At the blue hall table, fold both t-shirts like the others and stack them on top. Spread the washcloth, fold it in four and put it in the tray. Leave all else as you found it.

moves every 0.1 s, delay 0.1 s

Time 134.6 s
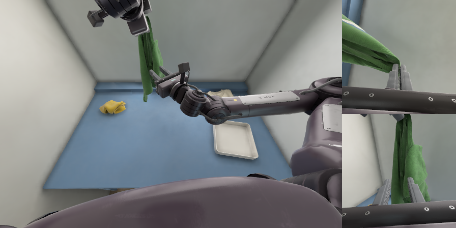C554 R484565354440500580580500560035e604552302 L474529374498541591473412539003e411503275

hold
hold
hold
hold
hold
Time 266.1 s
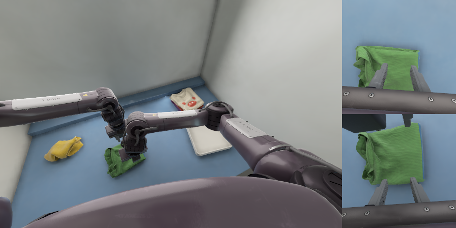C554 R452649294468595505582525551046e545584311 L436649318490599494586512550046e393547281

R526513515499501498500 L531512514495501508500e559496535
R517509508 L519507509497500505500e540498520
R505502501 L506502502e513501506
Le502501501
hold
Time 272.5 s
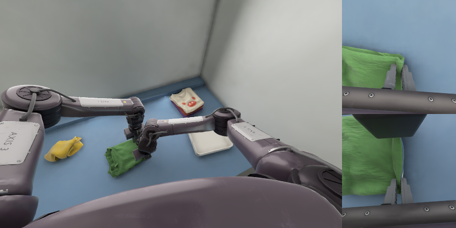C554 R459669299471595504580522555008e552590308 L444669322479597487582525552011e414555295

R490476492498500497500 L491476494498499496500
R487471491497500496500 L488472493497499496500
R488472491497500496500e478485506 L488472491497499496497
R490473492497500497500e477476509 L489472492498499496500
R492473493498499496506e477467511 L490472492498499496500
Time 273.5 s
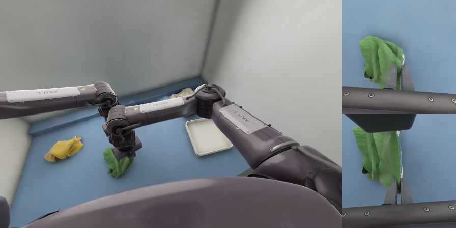C554 R449643293483599501578513561006e530565313 L432643315496599485579512560007e391540277

R496474497504493494500e477462493 L489474491504492495500
R498474499504493495500 L493474495504492495500
R499474501505492495500e485465491 L496474498504491495500
R502474505505490495500e489460491 L499474502505489496500e490496479
R505473509506488496500e494461491 L502474504506488496500e492495481
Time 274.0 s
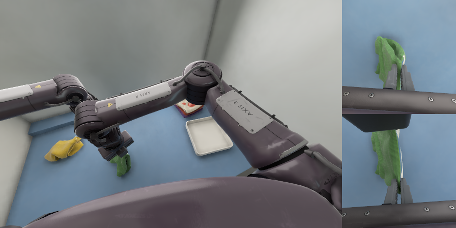C554 R447629292492599507569500572006e519545311 L427629312507600493569500572007e380537260

R508473514507487496500e500460491 L504473506506487496500
R511474518507487496500e503458489 L504474508506486496500
R513474521506487496500e506458488 L505474510507486496500
R515476523506487496500e509466490 L505476509507486496500
R515479523507488496500 L506478509507486496500
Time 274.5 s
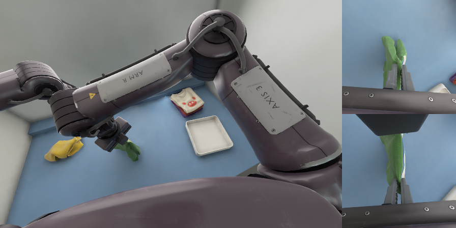C554 R451615301497598518550485586006e520522305 L428615316515599508548485586007e376535251

R516482523507488496500 L508482508506487496500
R515484521506489497500 L509484508506488497500
R515486520505490499500 L509486507505489499500
R515487520505490500500 L511487508504490500500
R516488520504490500500 L513488509504490500500
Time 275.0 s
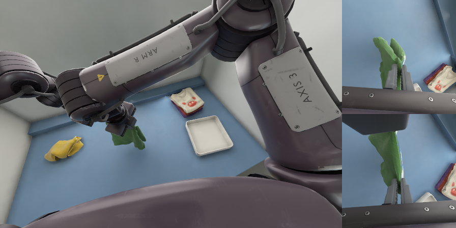C553 R458605314497596529529473592006e529512304 L431605321516596524526473593007e375534247

R517488521504491499500 L514488510504490499500
R517488522504491499500e521490500 L515488510504490499500
R517489521504490500500 L516489511505490500500
R519490521505490500500 L517489512505490500500
R520490522505491500500 L519490513504490500500
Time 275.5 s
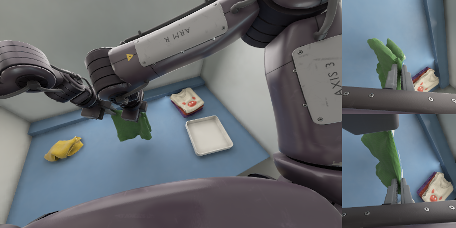C554 R466599326492593535511466593006e541507305 L438599327512593534508465594007e378531253

R521491523504491500500 L520491514504490500500e515487522
R521492524504491500500 L521492515504490500500
R521493524504490500500 L522492516505490500500
R522494523504490500500 L524494516505490500500
R523495523505491500500 L524495516504490500500
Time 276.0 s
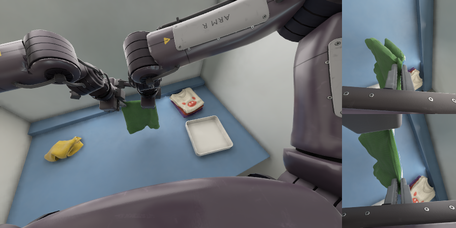C554 R476595339485590540494458591006e556505306 L449595335505590542490458590007e386525265

R524496525505491500500 L525496517504490500500e527488525
R522497523504491499500 L525497516504491499500e531482521
R514498513 L516497510503494500500e521486512
R505498503501498500500 L505498502
hold
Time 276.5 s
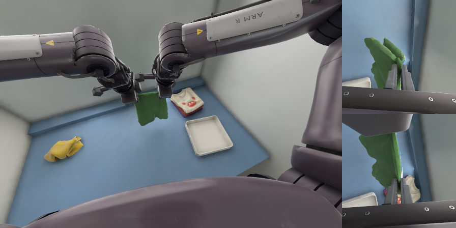C554 R487593351479587544481453586006e569507305 L460593344497588548476453585007e398517276

R498499498
hold
hold
hold
hold
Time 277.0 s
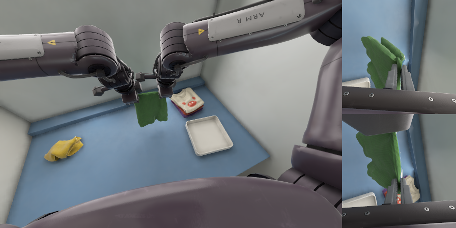C554 R487593351479587544480452586006e570507305 L460593344497587549475452584007e399517276

hold
hold
hold
hold
hold
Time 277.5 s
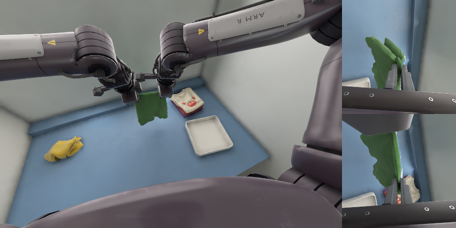C554 R487593351479587544480452586006e570507305 L460593344497587549476452584007e399517276

L500499498
hold
hold
L500499499
hold
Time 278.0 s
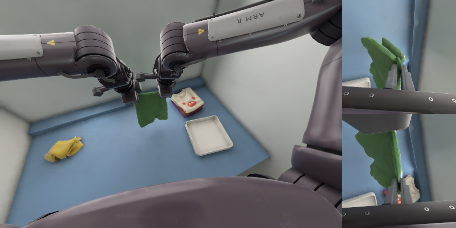C554 R487593351479587544480452586006e570507305 L460593344497587549476452584007e399517276

hold
hold
hold
hold
hold
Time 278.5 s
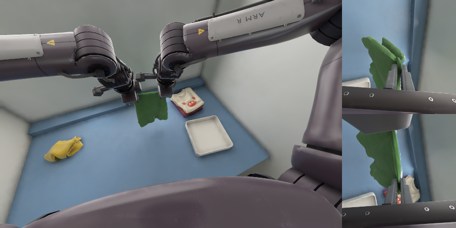C554 R487593351479587544480452586006e570507305 L460593344497587549476452584007e399517276

hold
hold
hold
hold
hold
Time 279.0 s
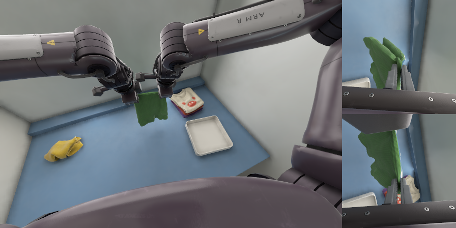C554 R487593351479587544480452586006e570507305 L460593344497587549476452584007e399517276

hold
hold
hold
hold
hold
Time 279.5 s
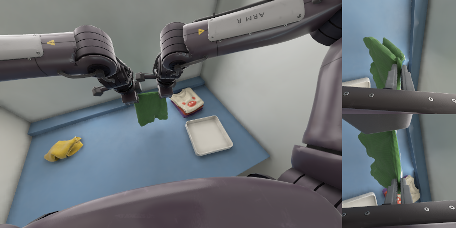C554 R487593351479587544480452586006e570507305 L460593344497587549476452584007e399517276

hold
hold
hold
B502498497
B509490487
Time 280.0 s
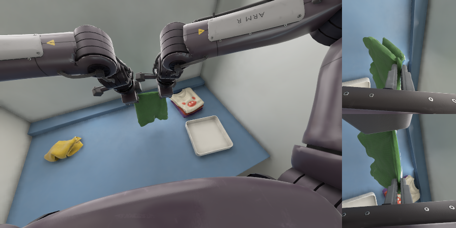C554 R487593351479587544480452586006e570507305 L460593344497587549476452584007e399517276

B518478474
B524470464
B525469463
B519477472
B509489487
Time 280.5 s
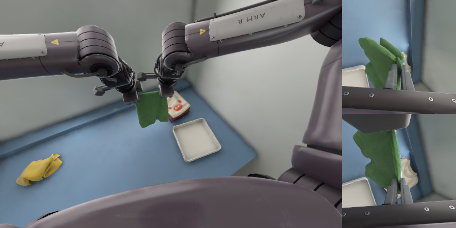C554 R487594351478588543481453586006e567507303 L460594344497588548476453585007e397517273

hold
hold
hold
hold
hold
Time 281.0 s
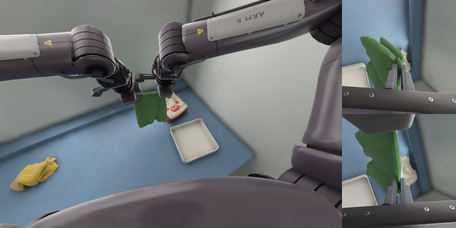C553 R487592351479587544480452585006e572507307 L460593344498587549475452584007e400517278

hold
hold
R498497495501500500500
hold
R499499498
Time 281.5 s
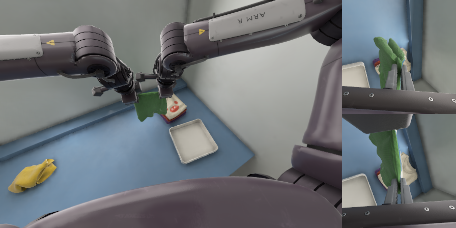C554 R487593351478587544480452585006e570507305 L460593344497587549475452584007e399517276

hold
R502501509500499500500 L502500507501498500500
R502499519502496499500 L503500516502496499500
R502499525503495498500 L503499521503495499500
R501499527504495499500 L502498522504495499500
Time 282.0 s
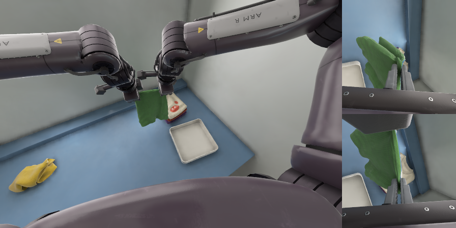C554 R487593357478587545477451584006e570508306 L460593349496587550472451582007e400518278

R501499527504495499500 L503498521504495498500
R501498527504495498500e494503503 L503499521504494498500
R501498526504495498500e492502503 L503498522505494498500
R501498527504495499500 L503498522504495499500
R501499527504495499500 L503499522504495499500
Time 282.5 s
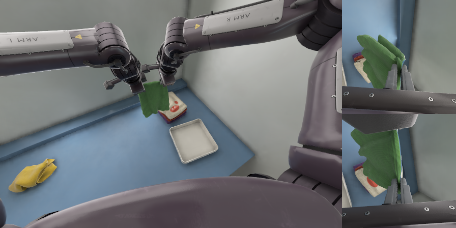C554 R487593372476584548467446578006e568509307 L461593361493583556462446575007e406519283

R502499527504495499500 L504499522504495498500
R501498527504495499500 L504499521504494498500e515502509
R501499527504495498500 L504498521504494499500
R502499527504495498500 L504498521504495499500
R501499526504495499500e489507506 L504500521504495498500
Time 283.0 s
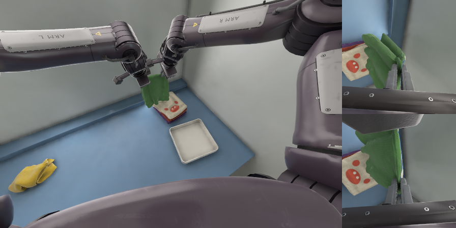C554 R487593388473582551459443571006e565513310 L463593374489579560454443568007e413520287

R501499526504495499500e490510507 L504500522504494498500
R501499527504495499500e492516509 L504500522504494499500
R502501527504495499500e491518509 L505500522504495499500
R502500526504495499500 L505500521504495499500
R502500526504495499500 L505500521504495499500
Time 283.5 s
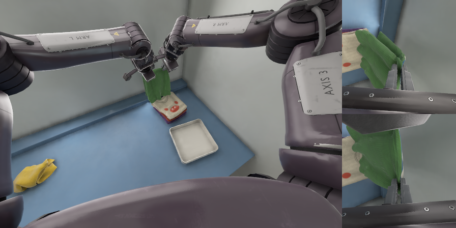C554 R488593403470579553451439562006e561519313 L465594387485576564446440559007e422523292

R502499526504495499500e486520509 L505499521504494499500
R501500518503496499500e489519508 L503499514503496499500
R501500507 L502499505502498499500
hold
hold
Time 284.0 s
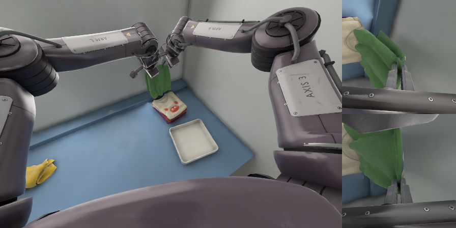C554 R488594413467577555446437556006e557525315 L467594395481573566441438552007e430527295

hold
hold
hold
hold
hold
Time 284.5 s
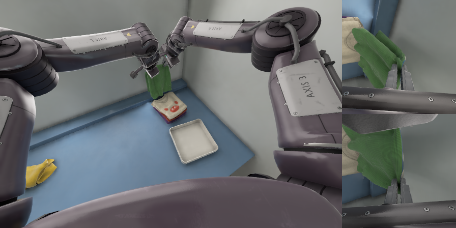C554 R488594413467577555446437556006e557525315 L467594395481573566441438552007e430527296

hold
hold
hold
hold
hold
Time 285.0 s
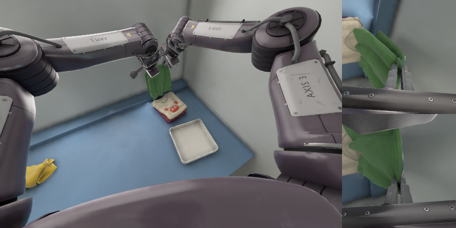C554 R488594413467577555446437556006e557525315 L467594395481573566441438552007e430527296

hold
R496503507 L495502507
R493506515 L491506515501501500500
R491509516501501500500 L489509517501501501500
R492510513 L490510514
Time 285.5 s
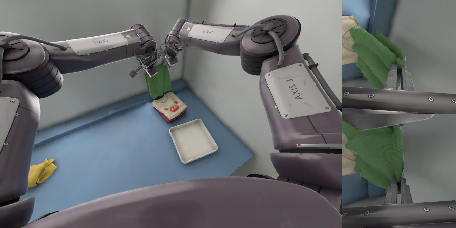C554 R486596418467577555446437556006e552528317 L465596400482572567442438552007e431529297

R496511508e483523503 L494510509
R498512504501501501500 L497511504501501500500
R500514501 L499513500
R501515498 L499515498
R502515495 L500514496
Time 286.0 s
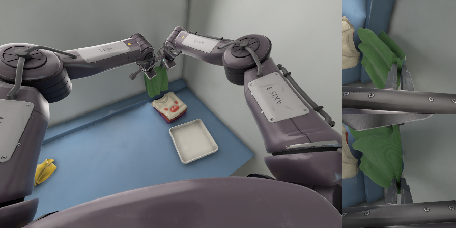C554 R484603422467576556448436557006e546537318 L463603404482572567443437552007e432534298

R504513493 L502513493
R507511488 L506510488e504503502
R510508484 L510508484
R512507483 L511507484
R511508484 L509508485
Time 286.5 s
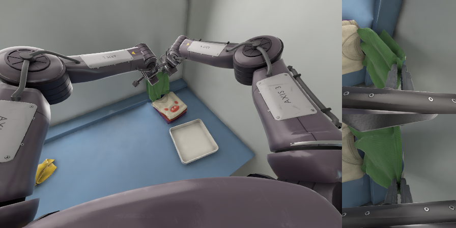C554 R487610417467576556448436556006e553537318 L466610399482572567443437552007e432535298

R509508486 L508508485
R508508486 L508508486
R508508486e509499499 L508509486
R509509486 L509509485
R509509486 L508509486
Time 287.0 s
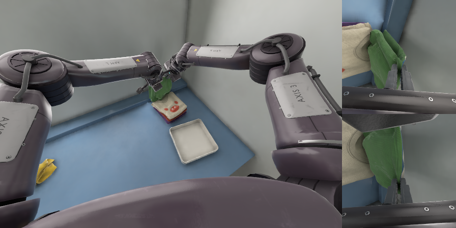C554 R492615410467576556448436556006e563536318 L471615392482572567443437552007e431537298

R509510487 L508510487
R509511488 L508510488
R508512489 L508511488
R508512489 L508511488
R508512488e510513500 L508512488
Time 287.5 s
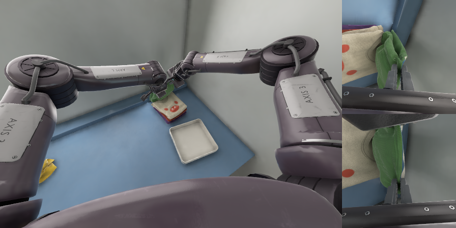C554 R497621404467576556448436557006e570537317 L476621386482572567443437552007e432539299

R509511488e511514500 L507511489
R508511489 L507511489
R507511489 L507512488
R507512489 L507512488e509506502
R508512489 L507511488
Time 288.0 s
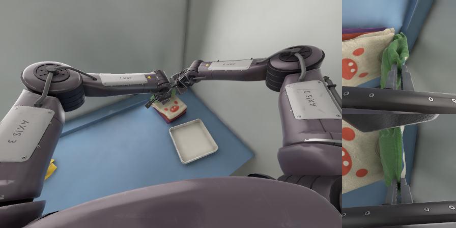C554 R502628399467576556448436557006e577541316 L480628381482572567443437552007e434543300

R508512489 L508511489500500500500
R508511489 L508512489
R508511489 L507512488
R507511488 L507511488
R508511488 L507510488
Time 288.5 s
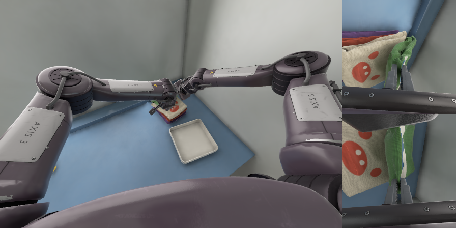C554 R506635393467576556448436557006e582543315 L485635375482572567443437552007e438546300

R508511488 L508511488
R509511489e509512497 L508511488
R508511488e509513497 L507511488
R509511488 L508510488
R508510488 L508510487
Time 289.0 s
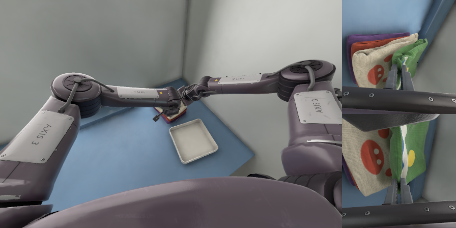C554 R511641387467576556448436557006e587547312 L490641370482572567443437552007e441550301

R507509489 L507509488
R504506493 L504505492
L501501497
hold
hold
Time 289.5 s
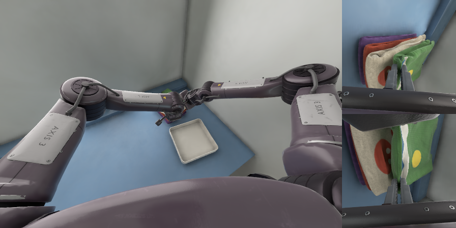C554 R514645384467576556448436557006e590549311 L492644366482572567443437552007e444554301

hold
R500498498
hold
hold
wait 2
R501501496 L501501496
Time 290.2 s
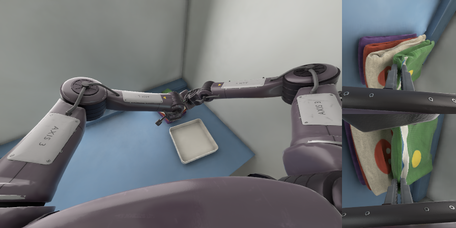C554 R514644384467576556448436557006e591549311 L493644366482572567443437552007e444554301

R504504494 L503504493e507502499
R505505492 L505505491
R505504492501500499500e506507497 L505504492
R505504493e506511496 L504504492
R504504493e505507497 L503504493
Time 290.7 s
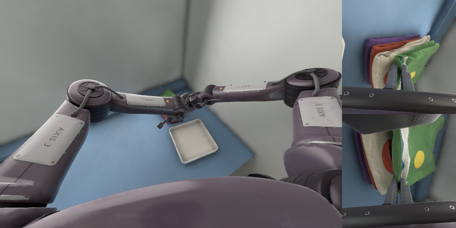C554 R516648381468576557448436556006e593551310 L495648364482572567443437552007e446555301

R502502495e503506498
Re500503500 L500500497
hold
hold
hold
R500499499500500500521 L499499499500500500519
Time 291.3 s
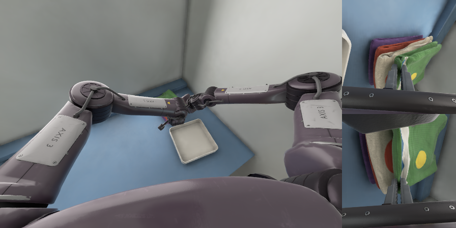C554 R517648380468576557448436556006e595553308 L496649362482572567443437552007e447556300

hold
hold
hold
hold
hold
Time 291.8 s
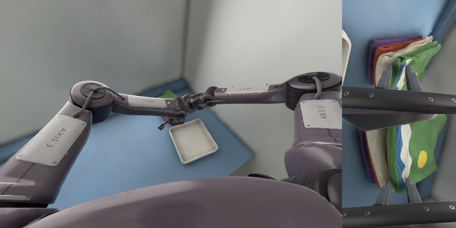C554 R517648380468576557448436556027e595553308 L496649362482572567443437552026e447556301

hold
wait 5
R503492494498500498500 L504491494498500498500
R506485491495500496500 L507483490495501496500
R505479492493501495500 L504479491493501495500
R501478494491501495500 L500477494492502495500
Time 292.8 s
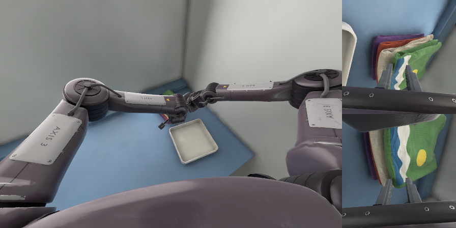C554 R519644378471580553445441559027e596551307 L498644360485576563441442556026e445554301

R497476496491501495500 L497476496492502495500
R497476495492502494500e485482508 L495477495492502495500
R497477494492502495500 L494478494492502496500
R496479494493502497500 L493479494493503497500e485486498
R494481493494502498500 L491481493494503498500
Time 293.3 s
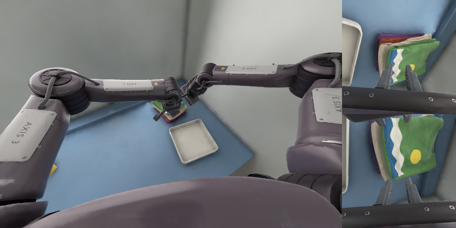C554 R519632376479589540443456569027e592542310 L496632358494585552439456566026e435547300

R491481492494502499500 L489482492494503499500
R489482491494502499500 L486483492494503500500
R487483491495503499500 L483483491495502500500
R485485489495503500500 L481484490495502500500
R483485488495502500500 L480485489495503500500
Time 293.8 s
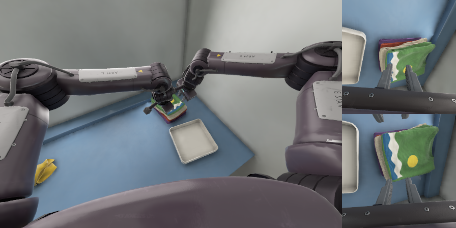C554 R513623371483593532445464576027e587537312 L489622354498590543442464573026e425540298

R483486487495502500500 L478487489495503500500
R483488487495502500500 L478489489495503500500
R489493491 L486493492
L495497497499500500500
hold
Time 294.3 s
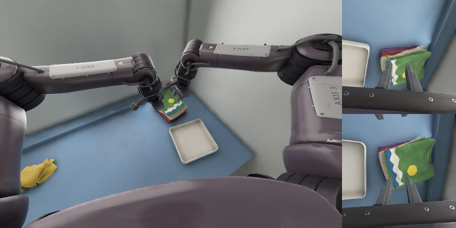C554 R506617366484595525448470580027e581534314 L480617349500593536446470578026e416537294

hold
hold
hold
hold
R498499498
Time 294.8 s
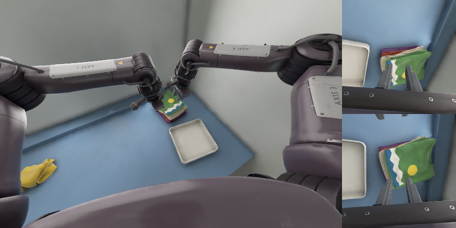C554 R506617366483595525448470580027e581534314 L480617349500593536445470578026e415537294

hold
hold
hold
B500500502
B500503510
B500506522
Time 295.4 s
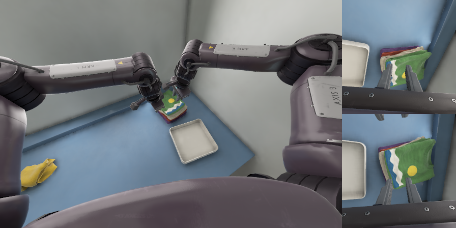C554 R506617366483595525448470580027e581534313 L480617349500593536445470578026e415537294

B499510533
B499513543
B498517553
B498519561
B497520567
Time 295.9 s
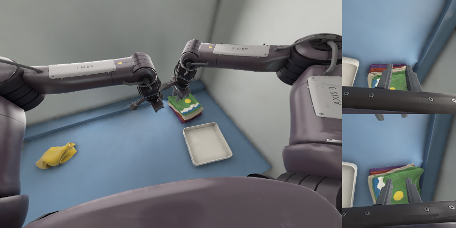C554 R505617366483595525448470580027e583534312 L480617349500593536445470578026e417537296

B497521572
B497523575
B497523577
B497523577
L499499498 B497523575
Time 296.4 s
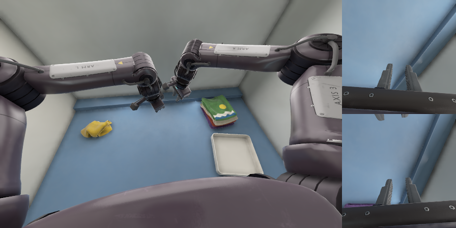C554 R506617366483595525448470580027e585534311 L480617349500593536445470578026e419537296

B497522571
B497520566
B498517560
R502499499 B499515552
B499513542
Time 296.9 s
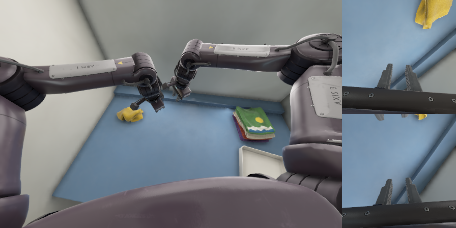C554 R506617366484595525448470580027e584534312 L480617349500593536445470578026e418537296

B499510532
B499506521
B500503509
hold
hold
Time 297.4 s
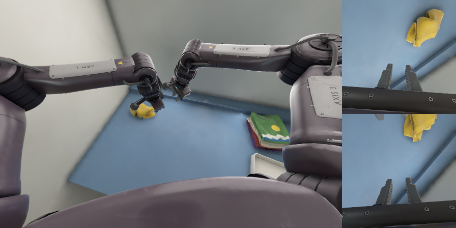C554 R506617366484595525448470580027e581534314 L480617349500593536445470578026e416537294

hold
hold
hold
hold
hold
